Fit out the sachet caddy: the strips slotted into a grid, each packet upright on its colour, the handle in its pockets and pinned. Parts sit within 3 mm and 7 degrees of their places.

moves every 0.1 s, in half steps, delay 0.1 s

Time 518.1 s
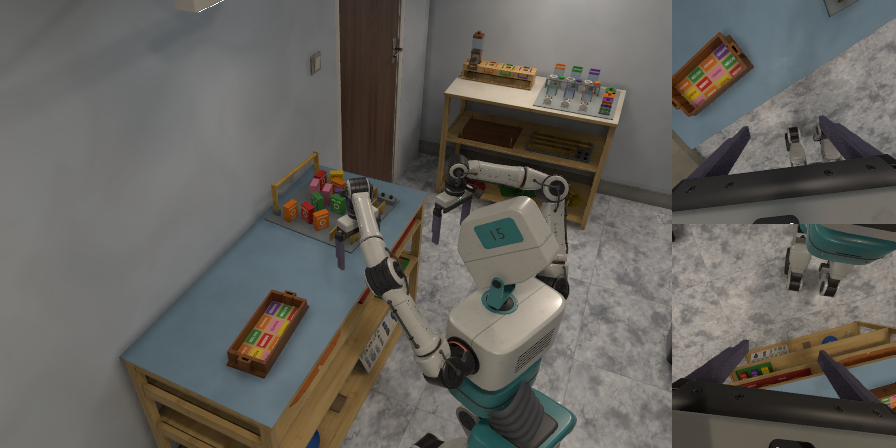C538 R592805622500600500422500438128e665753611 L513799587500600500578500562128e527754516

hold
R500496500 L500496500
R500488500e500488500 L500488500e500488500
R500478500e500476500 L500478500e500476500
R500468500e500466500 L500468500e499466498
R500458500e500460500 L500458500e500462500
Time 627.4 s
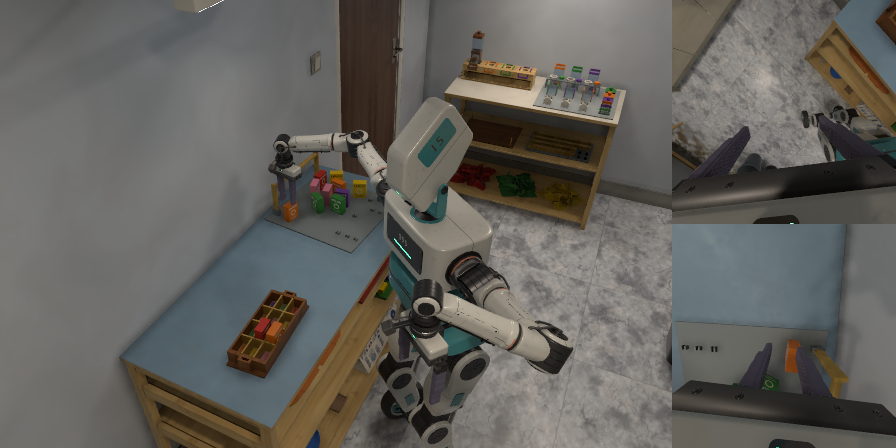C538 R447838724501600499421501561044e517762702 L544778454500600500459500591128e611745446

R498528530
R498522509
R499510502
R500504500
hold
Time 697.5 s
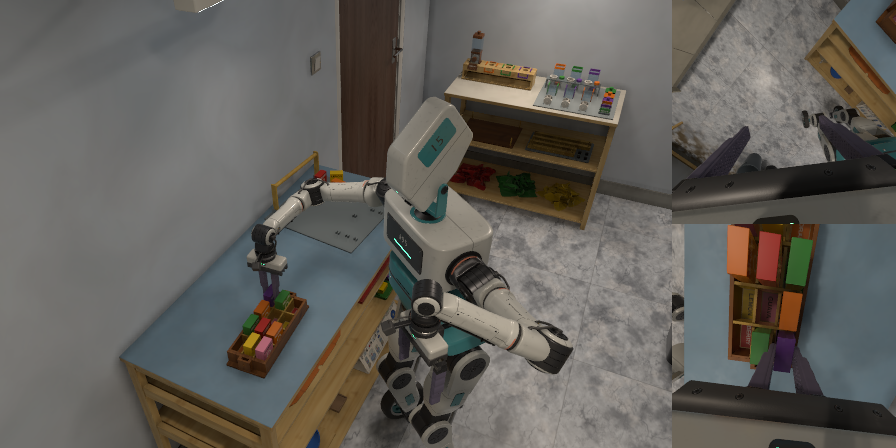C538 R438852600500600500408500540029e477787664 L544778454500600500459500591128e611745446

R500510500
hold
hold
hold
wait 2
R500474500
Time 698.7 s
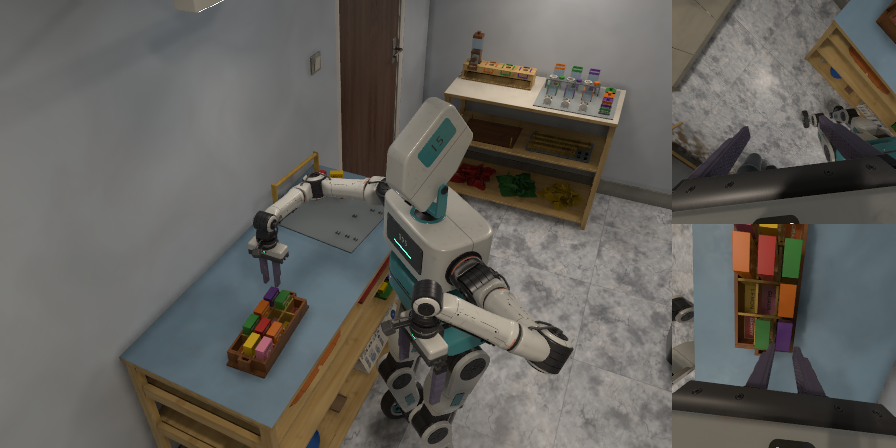C538 R440840606499600500411500546033e478783668 L544779454500600500459500591128e611745446

R530482602498530501500
R530488602498530501500
R531494604498530501500
R531494604498530501500
R530494602498530501500
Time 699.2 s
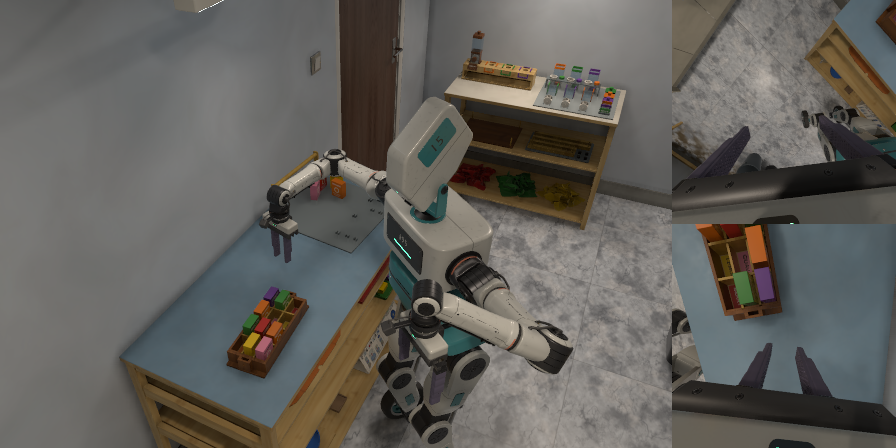C538 R448835637497600498429500571044e501770694 L544778454500600500459500591128e611745446

R530494602498530501500
R533494603498530501500
R533494603498530501500e587444526
R533496603501530502500e582452517
R533496603501532502500e581456512
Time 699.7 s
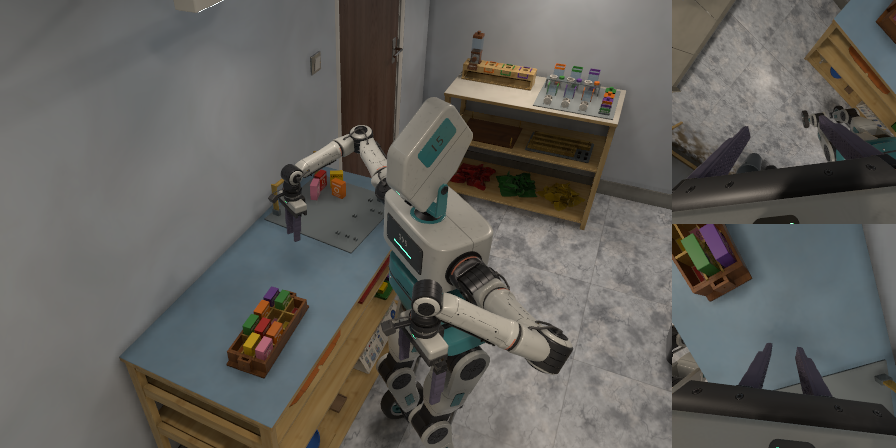C538 R456834663495600497450500587044e521756703 L544779454500600500459500591128e611745446

R534498602499532502500e574462505
R534498602499530502500
R534500601501530502500
R534500602501530502500
R536500602501530502500
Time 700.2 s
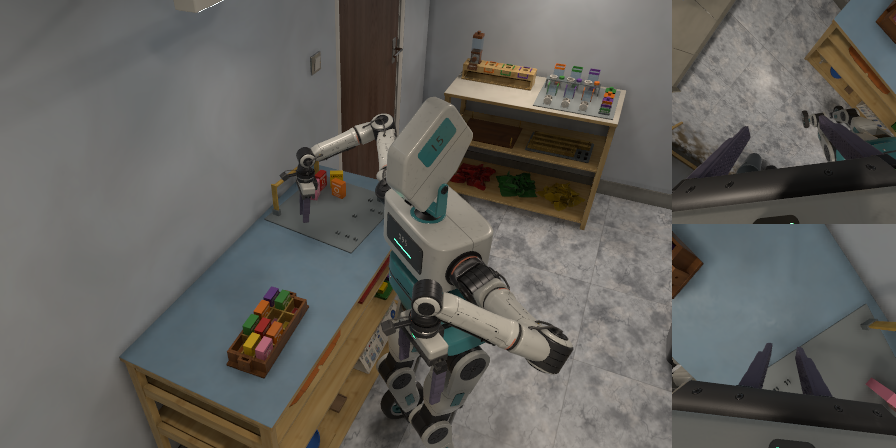C538 R465834691492600498478500598044e541746704 L544778454500600500459500591128e611745446

R538502601501532502500e543494496
R538502601501532502500e537500497
R538502601501532502500e530500497
R538504601502530501500
R540506601502530501500
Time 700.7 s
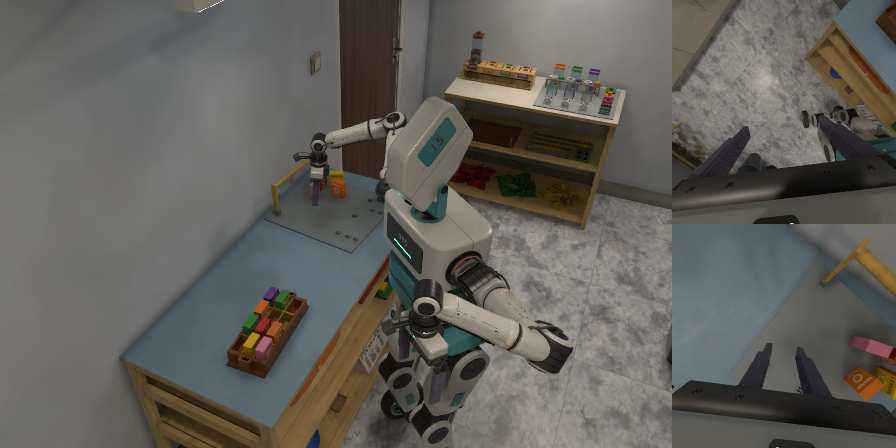C538 R476834719490599500508501600044e552744703 L544778454500600500459500591128e611745446

R540506601501532504500
R540506601501532504500
R542506600502530501500
R542508600502530501500e497522505
R542508600502532501500e492528507
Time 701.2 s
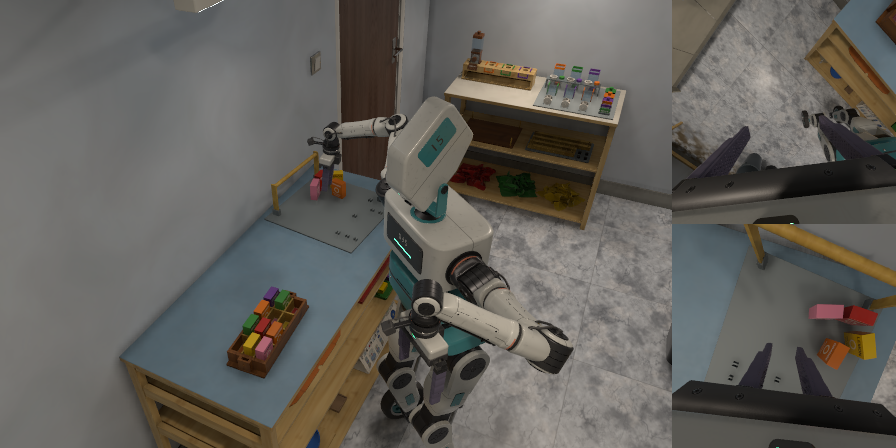C538 R487836747488599504536501593044e555746703 L544779454500600500459500591128e611745446

R542508600502532501500
R541512596503530503500
R537518589504528501500
R524524560504520501500
R510526528
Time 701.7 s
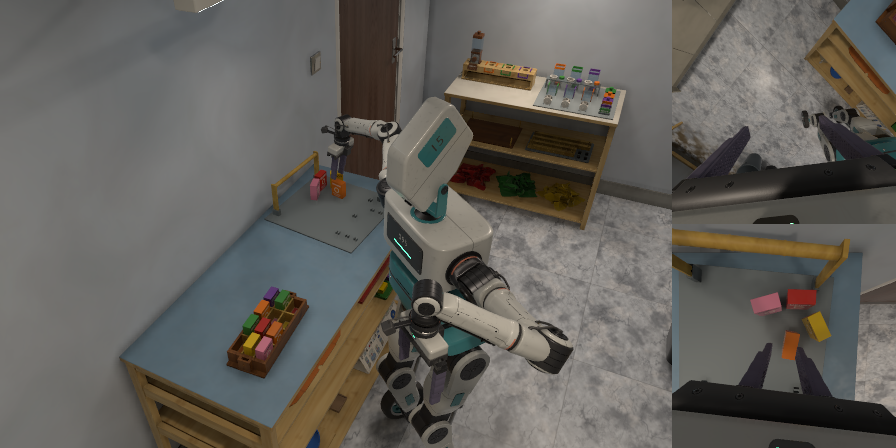C538 R497839772488599509561501579044e548755706 L544778454500600500459500591128e611745446

R505520511502502499500
R501510504
R498504501
hold
hold
R500512500
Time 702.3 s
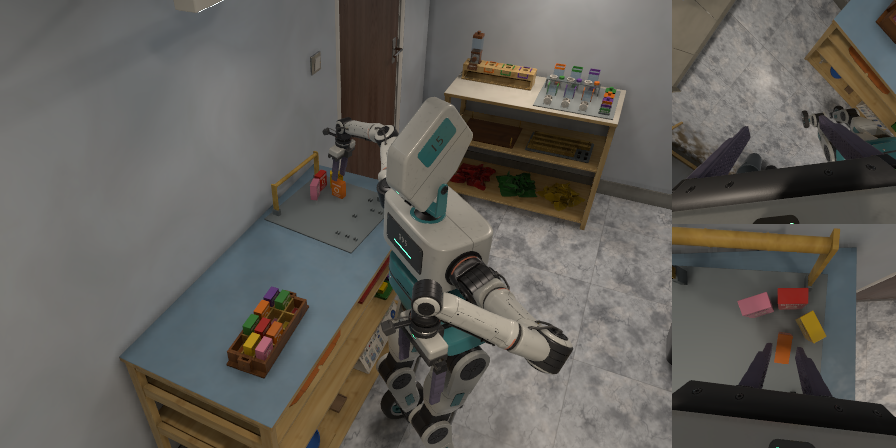C538 R498843774488599510562500578044e546759706 L544778454500600500459500591128e611745446

R499524498500500500497
R498534499
R500538500
R500536500
R498528501500502500497
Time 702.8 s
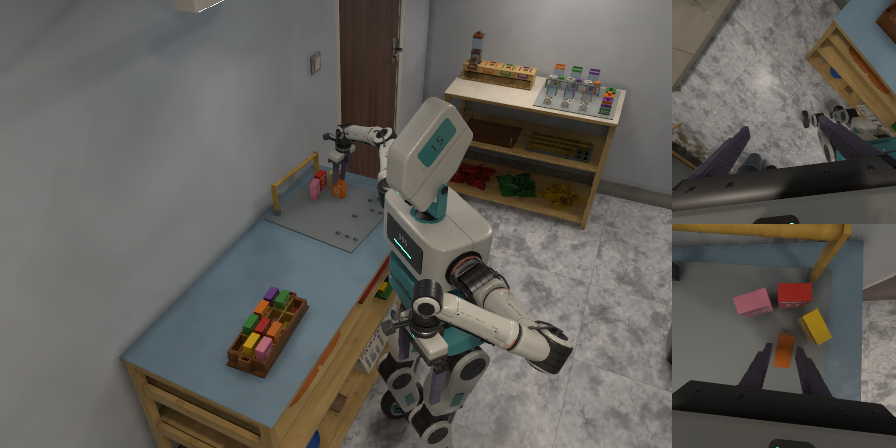C538 R498850774488599510562500578040e545762707 L544778454500600500459500591128e611745446

R500514500
hold
hold
R500500500500500500497
hold
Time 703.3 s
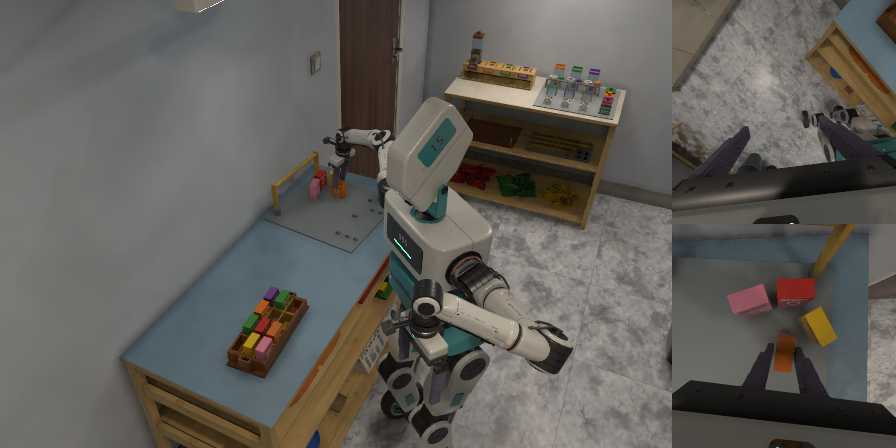C538 R498854774488599510563500578034e544764707 L544778454500600500459500591128e611745446

R500500500500500500497
hold
R500498500500500500497
hold
R500500500500500500497
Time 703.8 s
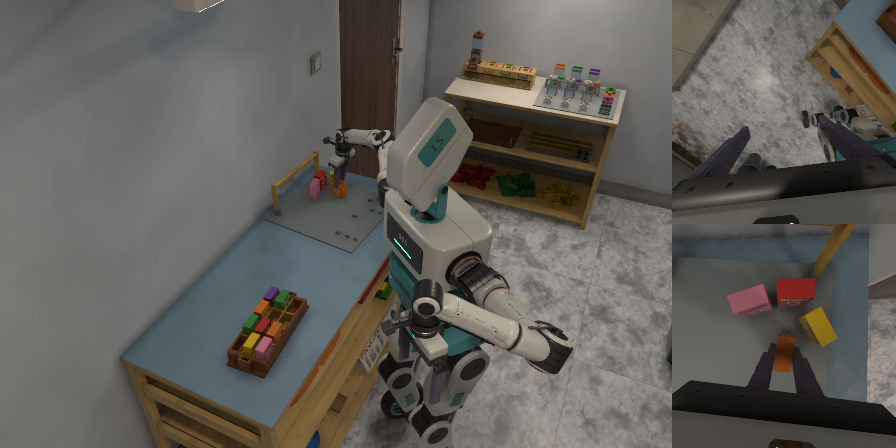C538 R498854774488599510563500578029e544764707 L544778454500600500459500591128e611745446

hold
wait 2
R500482500
R500462500
R501432498500498500500
R495410491e523454493
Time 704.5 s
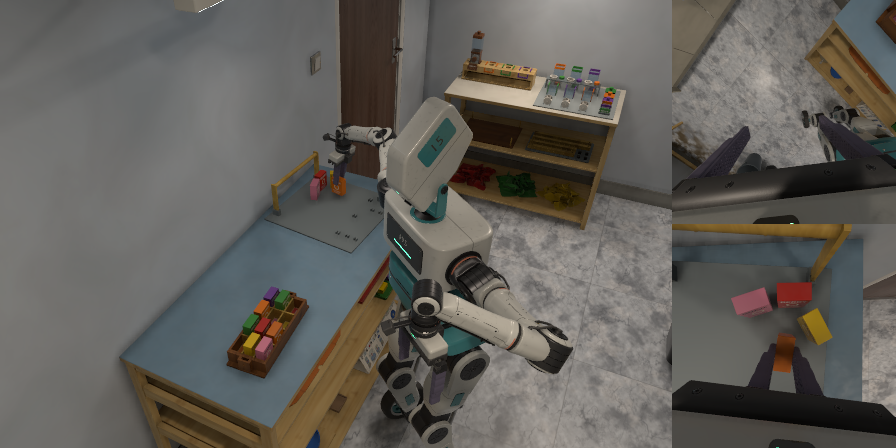C538 R498848774488599510563500578029e544762707 L544778454500600500459500591128e611745446

R488404472500494500500e531448491
R478412452500488500500e534446488
R467432431500482500500
R460456414498478501500
R455478405498476501500
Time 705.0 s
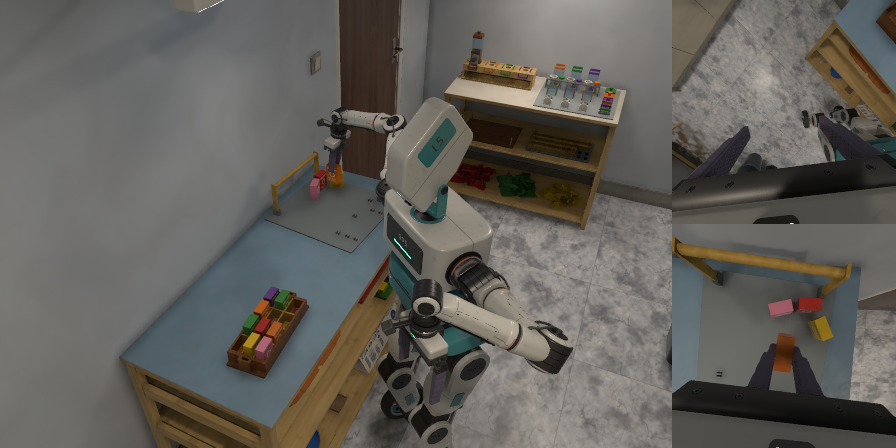C538 R491825759487599509552499585029e554745703 L544778454500600500459500591128e611745446

R454490401498476501500
R453496399498476501500
R453496399498476501500e505490496
R452494400498476501500
R452494400498476501500
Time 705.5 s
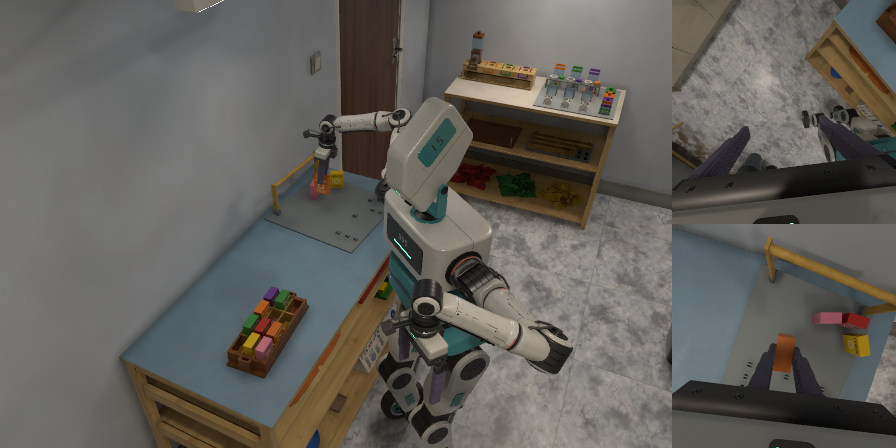C538 R480823735486599506534499594029e557740701 L544778454500600500459500591128e611745446

R453496399498476501500
R455496398498476501500
R458496400498474501500
R458496400498474501500e471508507
R457498398498476501500e465512508
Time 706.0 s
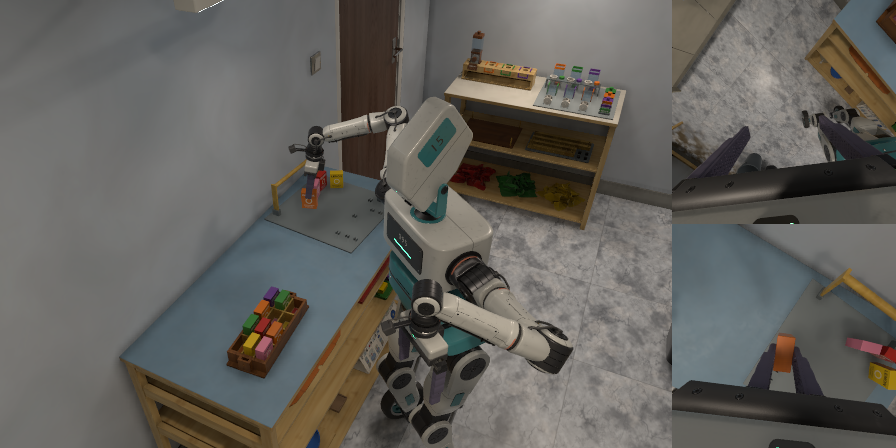C538 R467821704485599502508500600029e550738701 L544779454500600500459500591128e611745446

R455498398500476500500e454512507
R458498400500476500500
R459498397498476501500
R461498397498476501500
R462500399498474501500
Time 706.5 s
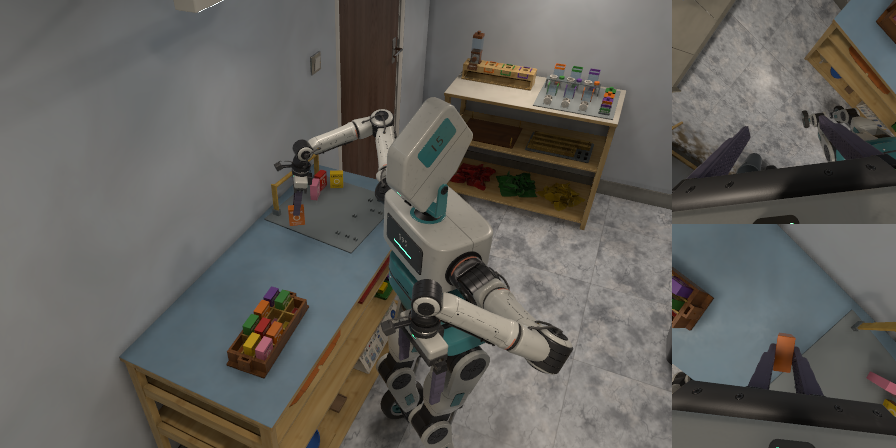C538 R455821676485599498485499599029e535743703 L544778454500600500459500591128e611745446

R461500397498474501500
R461500397500476500500
R461500397500476500500
R461500397498476501500
R464502398498476501500
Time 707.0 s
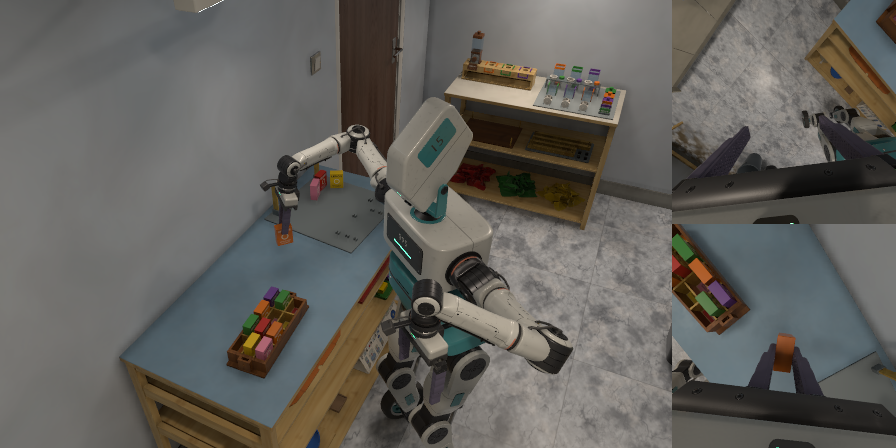C538 R446821650486599495464500593029e517755701 L544778454500600500459500591128e611745446

R465502396500476500500e401594446
R464502394500476500500e407582434
R464502394501474502500
R467506395500474500500
R469504395498476501500
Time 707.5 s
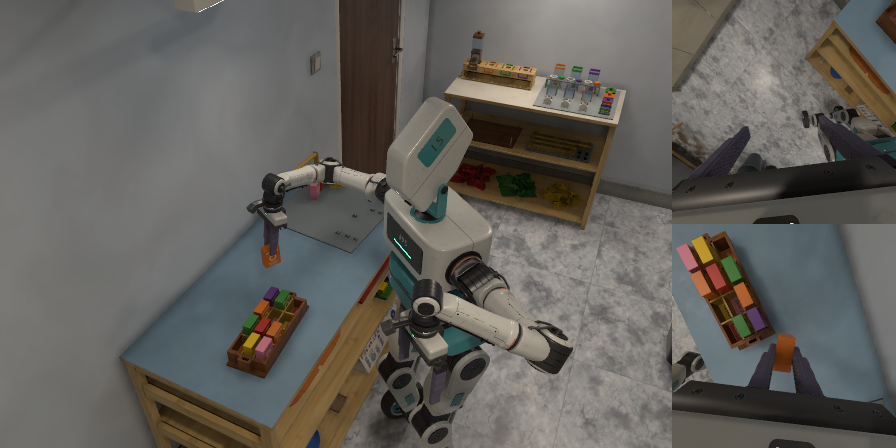C538 R437822621488599492443500582029e491779685 L544778454500600500459500591128e611745446

R471506394498476501500e440518416
R471506394501476502500e447502418
R469504395499476502500e452498416
R469504395498476501500
R469506395498476501500
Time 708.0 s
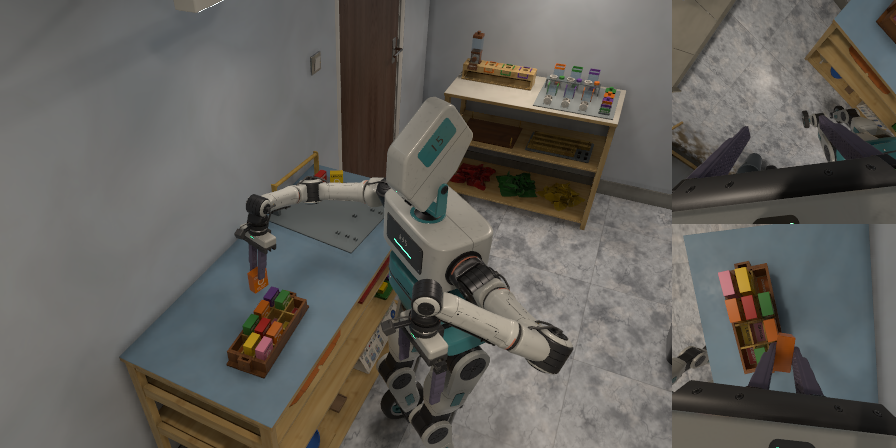C538 R428823589491599489424500566029e472784656 L544779454500600500459500591128e611745446

R471506394499476502500
R471506396499476502500
R469506396498476501500
R470510398498476501500
R472516406499478502500
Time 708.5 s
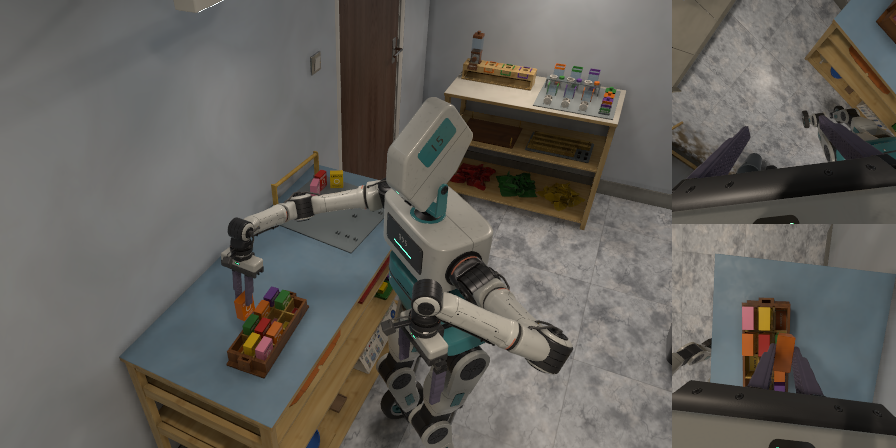C538 R421825563494599487412501548029e467781634 L544778454500600500459500591128e611745446

R481522435499486502500
R490524465499492502500
R495520489
R498514499
R498510501
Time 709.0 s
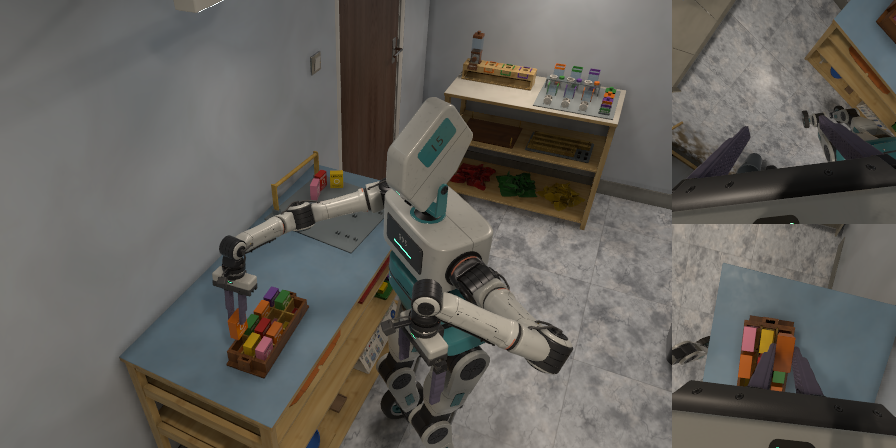C538 R417830551494599486408500539029e467779618 L544778454500600500459500591128e611745446

R500506500
R501504502
hold
R500500500
hold
R499500498
R499510498492500502500
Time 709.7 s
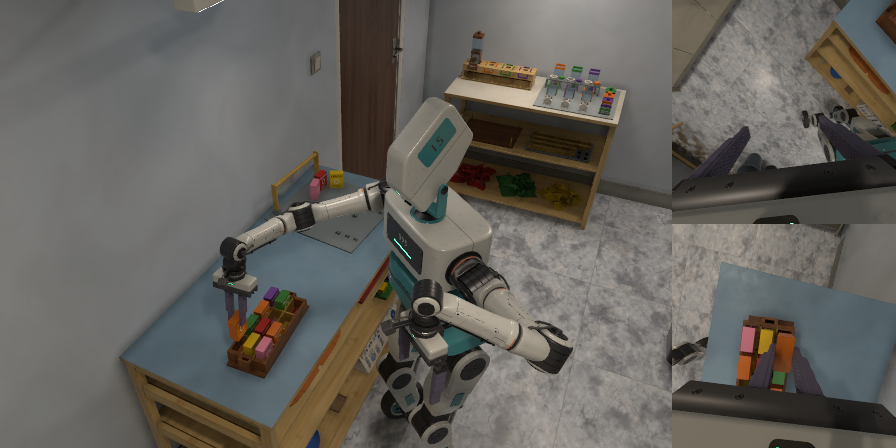C538 R417831551494599486408500539029e467780618 L544778454500600500459500591128e611745446

R498522499487500506500
R498536501488500503500
R498544499
R499552498
R500554500
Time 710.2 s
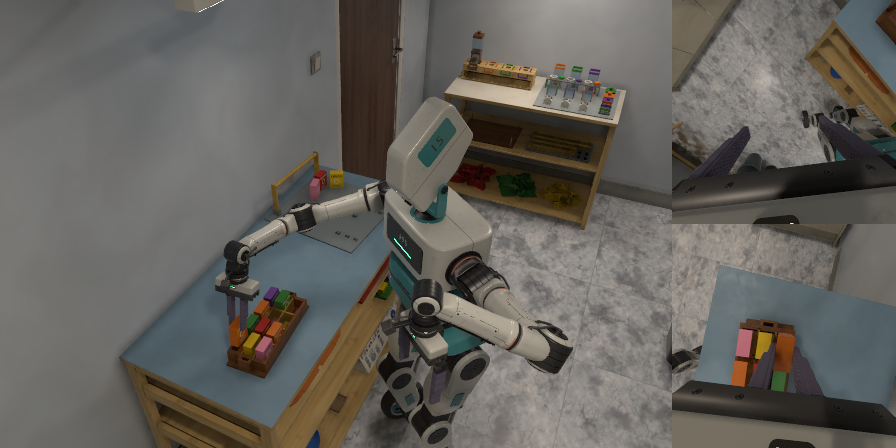C538 R416840551491597479408500539029e468787623 L544778454500600500459500591128e611745446

R501550502
R501550502
R502550499
R501544498502500499503
R501530496502500499500
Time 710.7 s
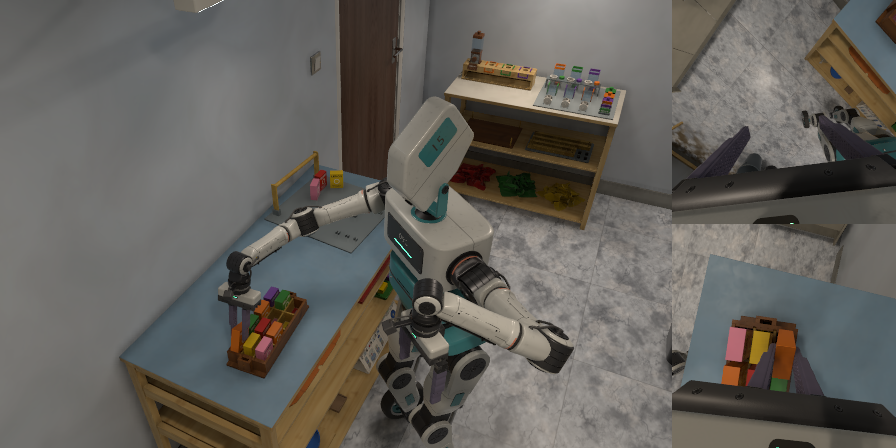C538 R417850551491597478408500540029e469791624 L544778454500600500459500591128e611745446

R501520498
hold
R500500500
hold
hold
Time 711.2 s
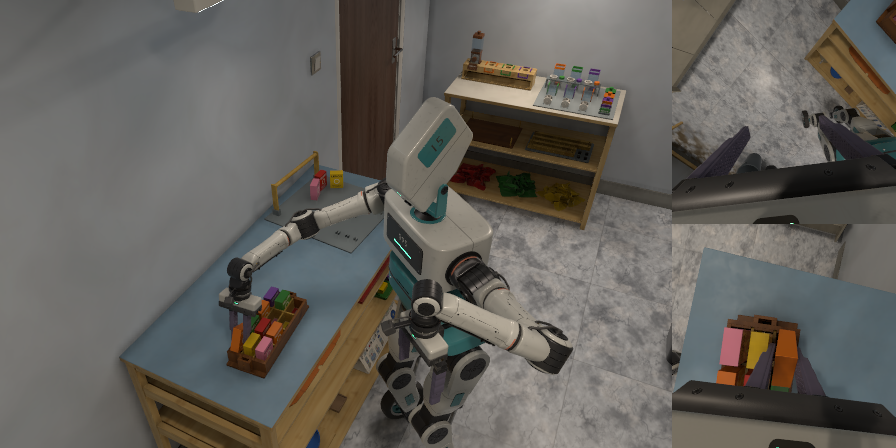C538 R417854551491597479408500540032e470792623 L544778454500600500459500591128e611745446

hold
hold
R500472500
R501446502
R505428515
R510426533502500499511
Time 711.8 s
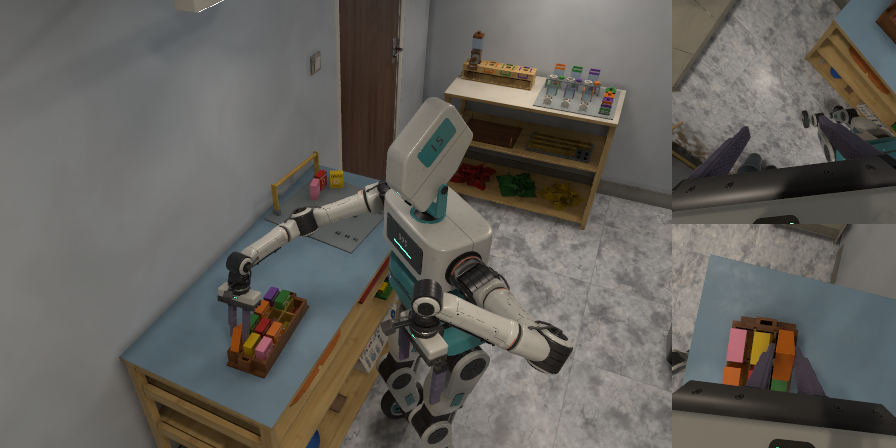C538 R417846551491597479408500539032e469790624 L544778454500600500459500591128e611745446

R516436560e498490557
R525454584501502498500
R528474602503502497500
R530488608
R532494607503500497500
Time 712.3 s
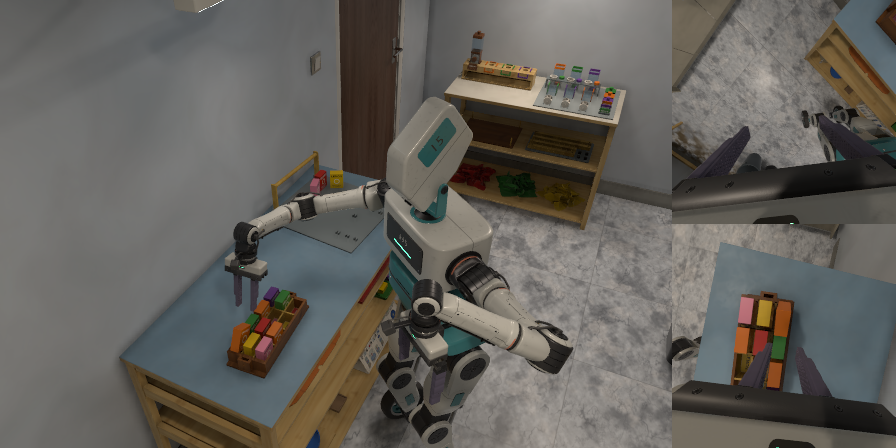C538 R423832575491598481409499540043e470787647 L544778454500600500459500591128e611745446

R534496607505500496500
R534496607505502496500
R532496607503502497500
R532496607503500497500
R534496607505500496500
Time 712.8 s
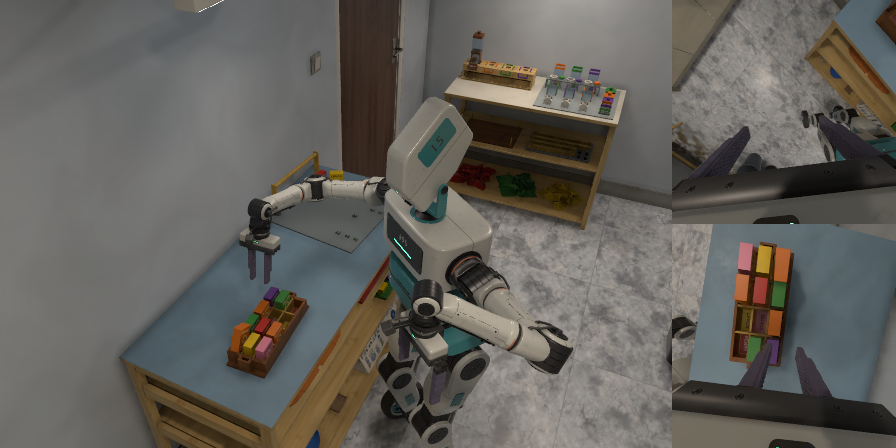C538 R431831601492598484409499541043e478785668 L544779454500600500459500591128e611745446

R533496605
R535498604503502497500
R537498604503502497500
R538498606505500496500
R537498604
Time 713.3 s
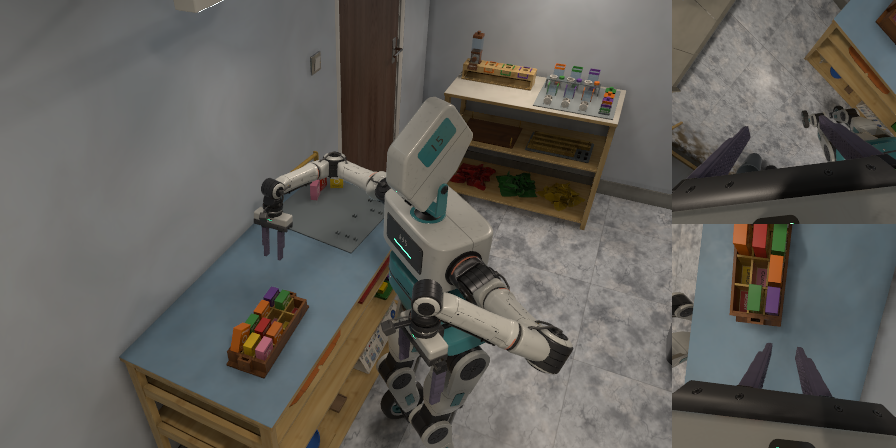C538 R441830630494599487409500542043e496775690 L544778454500600500459500591128e611745446

R539500603503502497500
R541500603503502497500
R541500603503502497500
R541500603503500497500
R543500602503500497500
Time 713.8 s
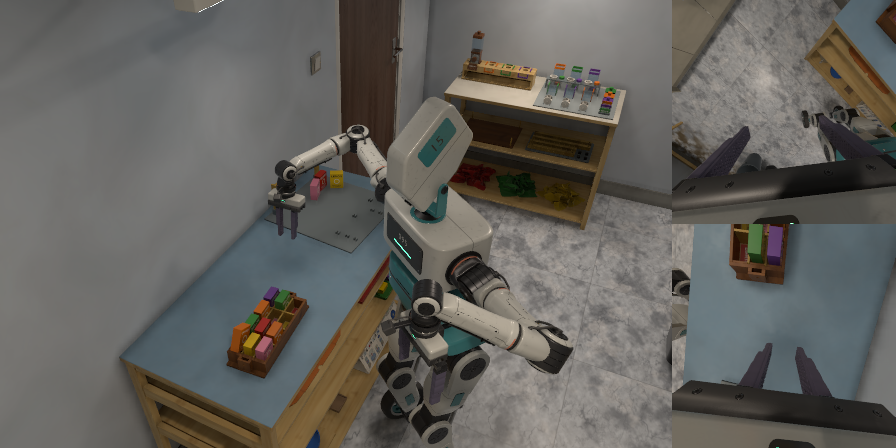C538 R451830659495599490410500543043e517755702 L544778454500600500459500591128e611745446

R543502602504502499500e566458505
R543502602504502499500
R545502602504502499500
R547504601503500497500
R547504601503500497500
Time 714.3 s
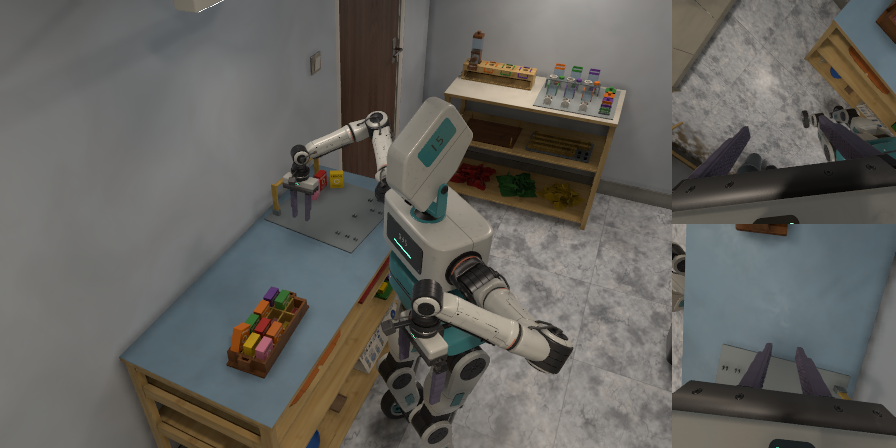C538 R463830687496600493410500544043e536743703 L544778454500600500459500591128e611745446

R548506600506502498500
R548506598506502498500
R550506598
R550506598503500497500e527506500
R550506600
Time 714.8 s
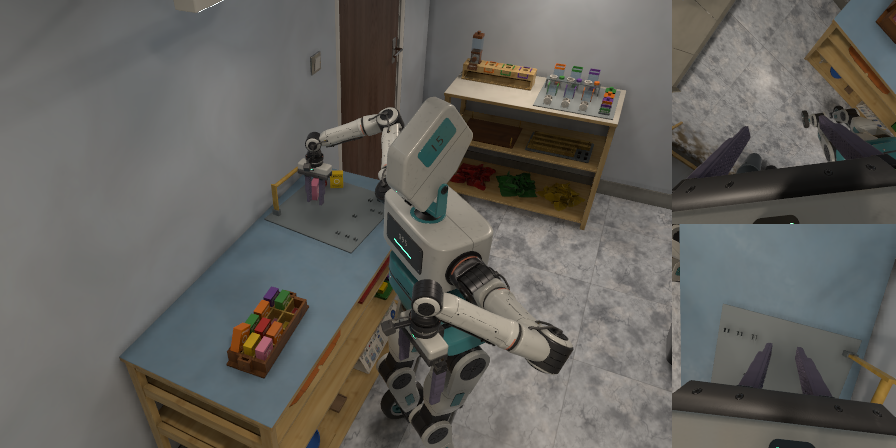C538 R476832714498600496411500545043e546739702 L544779454500600500459500591128e611745446

R550506600504502499500
R550506598506502498500
R547506597
R543506589503500497500
R535504569
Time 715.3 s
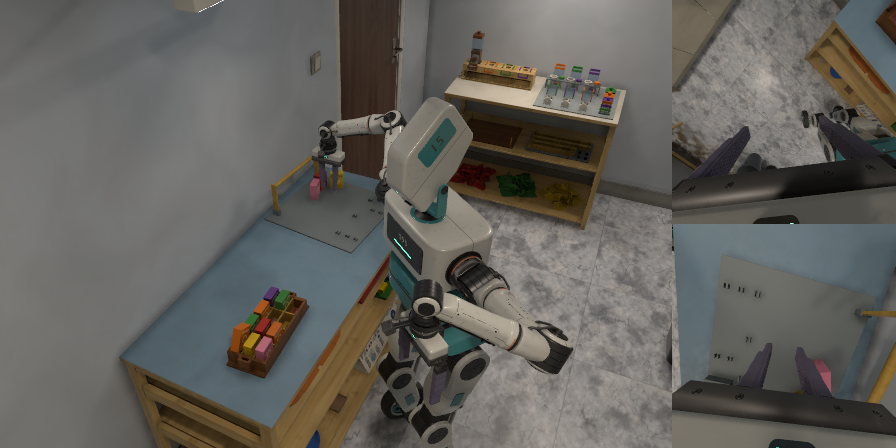C538 R490834741499600498411500546043e550743703 L544778454500600500459500591128e611745446

R521502544504502499500
R510502520
hold
R500500500
hold
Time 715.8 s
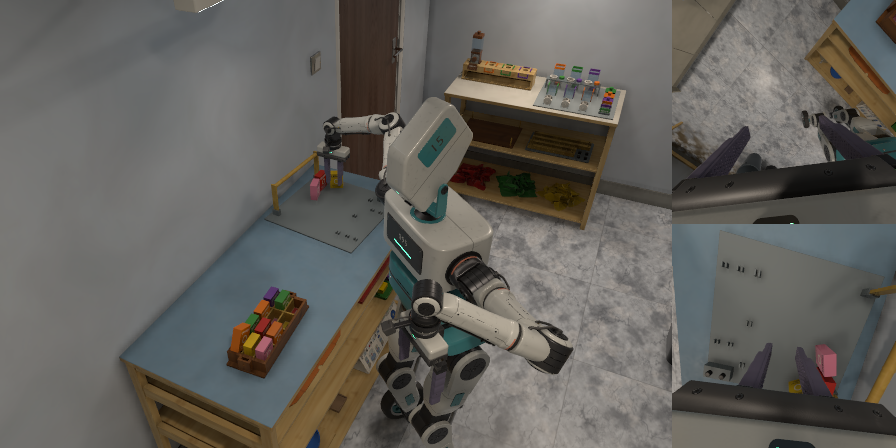C538 R494834750500600500411500546043e549745704 L544778454500600500459500591128e611745446

hold
B500500506
B500500518
B500500531
R498500499 L502500499 B500500542
R498500499500498500500 L502500499 B500500552
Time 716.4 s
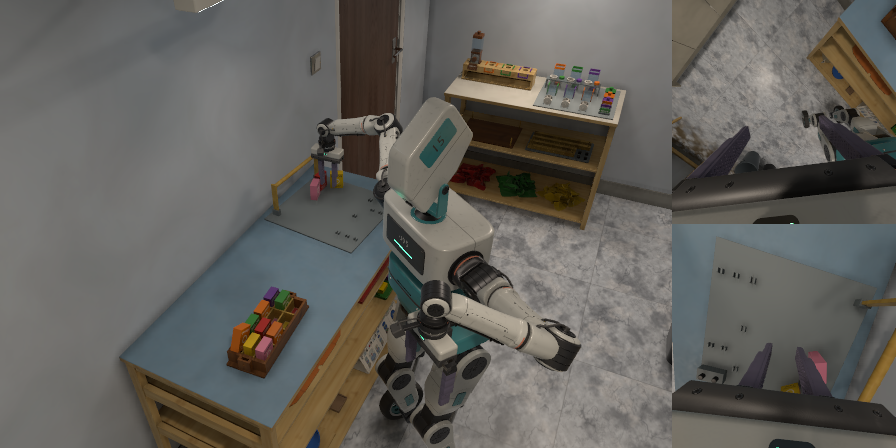C538 R485834745500600500409500542043e543745702 L550778453500600500455500589128e617745448

R498500499 B500500561
L502500499 B500500567
B500500572
R500500500 B500500575
B500500576
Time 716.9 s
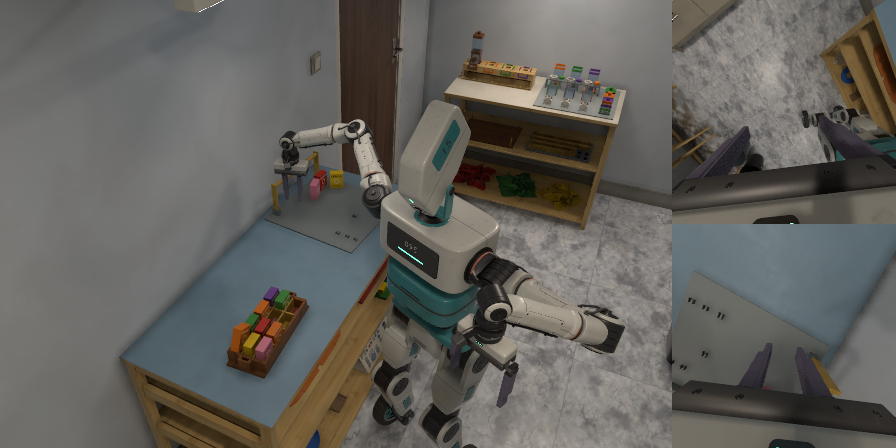C538 R448834718500600500402500518043e515745690 L581778450500600500435500576128e647745461

B500500574
R500500500 B500500570
B500500564
B500500556
B500500546
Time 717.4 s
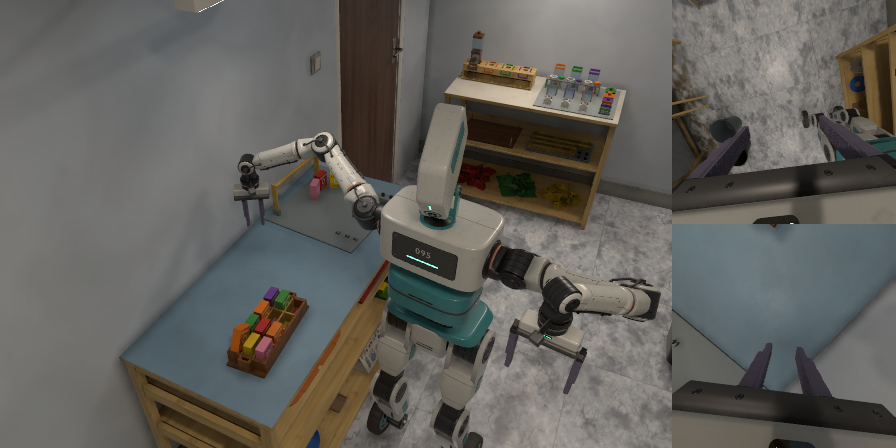C538 R415834677500600500400500491043e487745668 L616778455500600500417500555128e677745484

R501500502 B500500535
L498500499 B500500524
R501500502 B500500512
R501500504 B495500503
L498500501 B484500499
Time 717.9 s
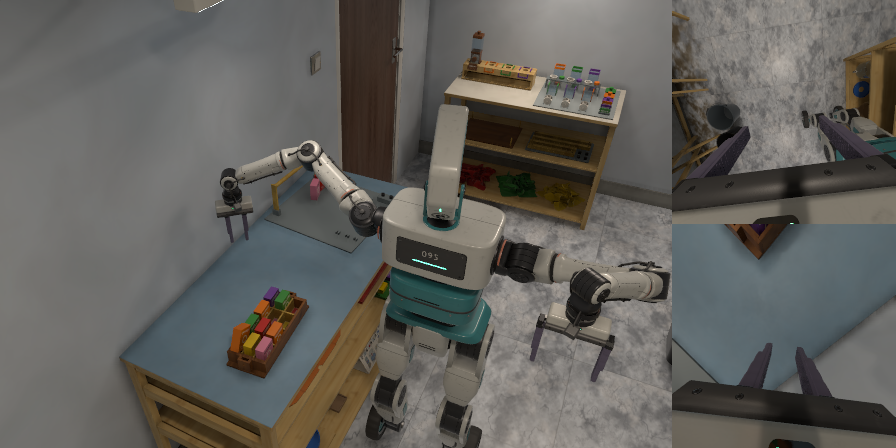C538 R405834657500600500402500479043e477745656 L631778460500600500411500545128e687745496

B470500499
B457500500
B448500501
B442500501
B440500500
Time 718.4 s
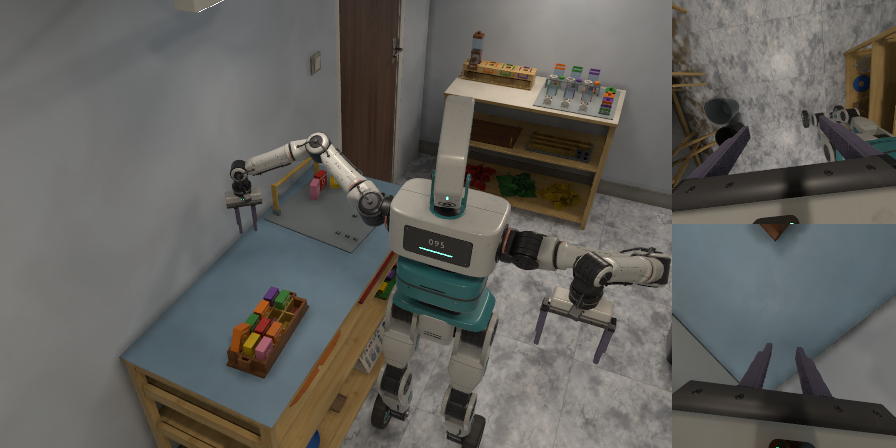C538 R414834676500600500402500479043e488745678 L640779479500600500411500545128e698745518

B443500500
B449500500
B459500500
B471500500
B484500500
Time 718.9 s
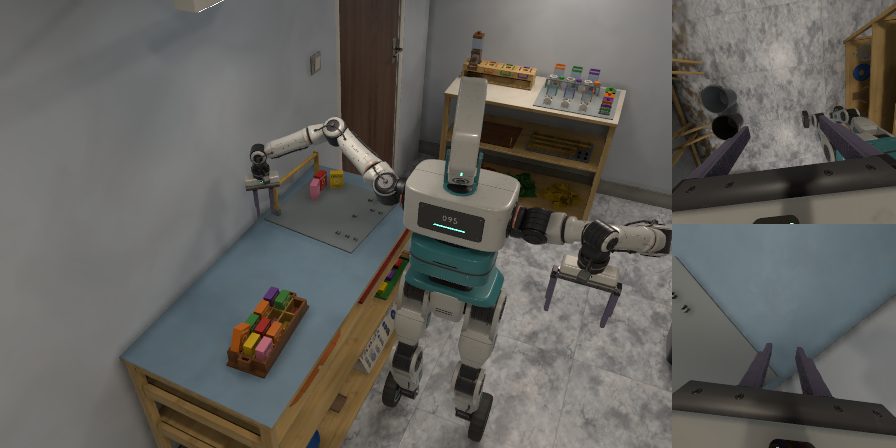C538 R427834700500600500402500479043e498745699 L652778503500600500411500545128e709745538

B496500497
B501500485
B502500469
R501500504500502500500 B500500454
R504500505 L499498502 B499500443
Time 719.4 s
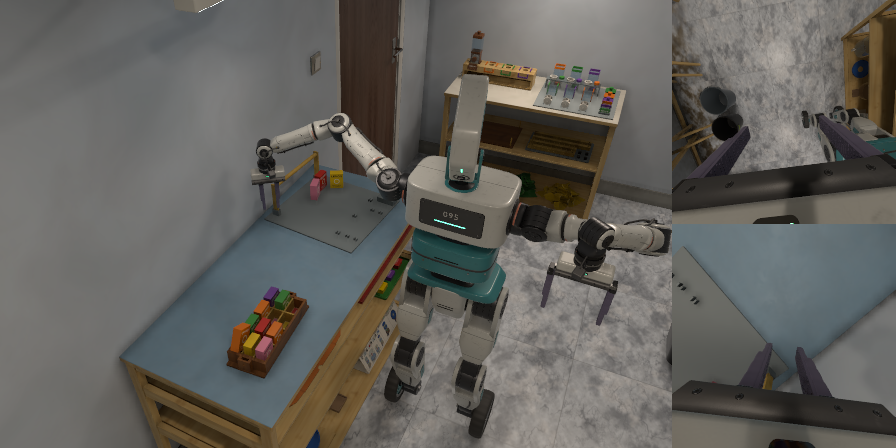C538 R432834711500600500401500483043e504745707 L648779503500600500413500549128e706745537

B499500436
R501500502 L498500499 B500500432
B500500432
B500500437
B500500446
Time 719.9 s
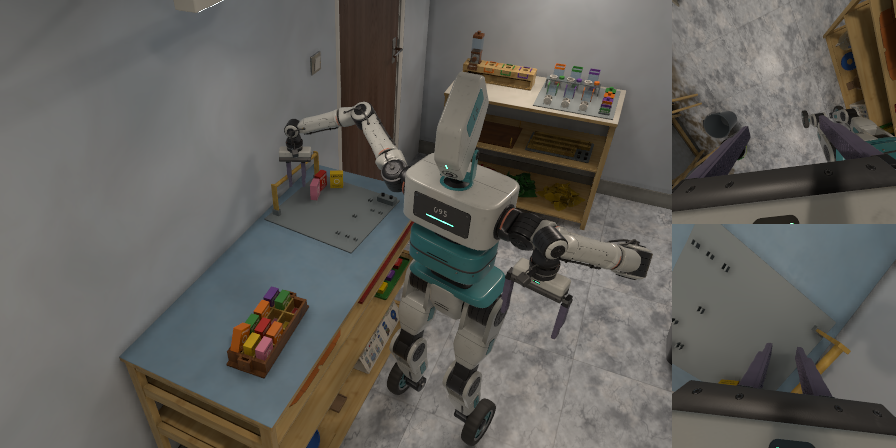C538 R458834750500600500400500509043e527745728 L617778496500600500427500569128e682744514

R499500498 L502500499 B500500458
B500500472
R498500499 L502500499 B500500488
R497500497 L504500499
hold
